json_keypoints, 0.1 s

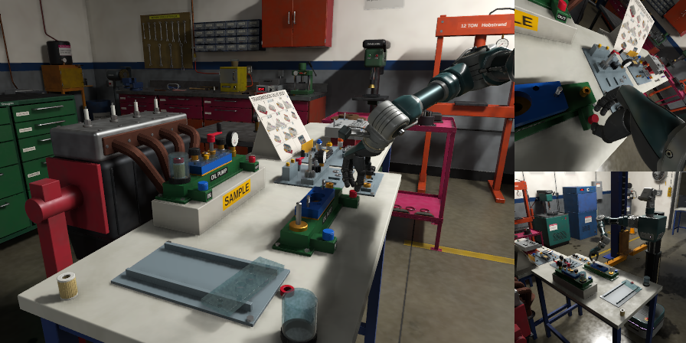R 436 -339 65, 1 -2 -100, 64 -76 2, 22, tips 15 29 124, 24 66 125, 6 66 125, -10 40 66, -21 39 59. Base. Camera 268 651 392, 41 -87 -28, -91 -42 -1
{"arm": {"points": [435.4, -335.7, 184.5, 423.0, -322.7, 64.1, 449.9, -354.6, 65.1], "thumb": [15.4, 29.2, 123.8], "index": [23.7, 66.3, 125.5], "middle": [6.3, 65.6, 124.7], "ring": [-9.9, 40.2, 65.6], "little": [-21.4, 39.0, 59.1]}, "base": [0.0, 0.0, 0.000]}

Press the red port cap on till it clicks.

{"arm": {"points": [435.4, -335.6, 184.6, 421.6, -320.8, 64.1, 451.5, -356.3, 65.3], "thumb": [14.6, 26.2, 124.5], "index": [23.6, 67.6, 125.9], "middle": [6.8, 67.5, 125.3], "ring": [-9.7, 40.3, 65.3], "little": [-21.3, 39.0, 59.6]}}
